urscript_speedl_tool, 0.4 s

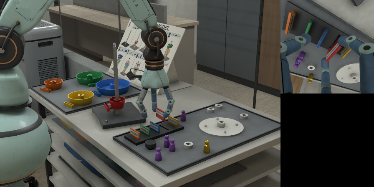R 37 527 1260, 1 100 0, 83 0 56, 58, tips 0 -43 147, 27 16 148, -34 14 148. Base. Camera 1389, -1 34 94, 100 3 0

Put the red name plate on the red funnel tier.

speedl(in_tool([0.150, -0.197, -0.081, 0.01, 0.01, 0.22]), a=5)
rq_move(178)
set_thumb([0.000, 0.000, 0.000])
set_index([0.000, 0.000, 0.000])
set_middle([0.000, 0.000, 0.000])
set_base([0.000, 0.000, 0.000])
